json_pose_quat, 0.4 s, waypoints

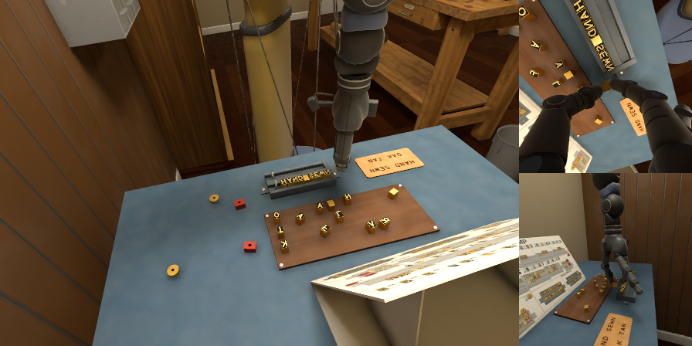R 302 -657 91, 0 0 -100, -5 100 0, 64, tips 0 -16 176, 15 16 178, -15 125 156. Base. Camera 353 -1179 528, -34 65 -68, 92 38 -10
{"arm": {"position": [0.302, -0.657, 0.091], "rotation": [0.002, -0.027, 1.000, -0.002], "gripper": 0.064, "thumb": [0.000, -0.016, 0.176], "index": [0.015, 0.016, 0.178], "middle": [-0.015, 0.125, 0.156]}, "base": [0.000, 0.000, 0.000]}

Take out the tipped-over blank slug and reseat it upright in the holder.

{"arm": {"position": [0.244, -0.632, 0.081], "rotation": [-0.001, -0.065, 0.998, 0.001], "gripper": 0.049, "thumb": [0.000, -0.009, 0.174], "index": [0.015, 0.003, 0.173], "middle": [-0.015, 0.127, 0.155]}}
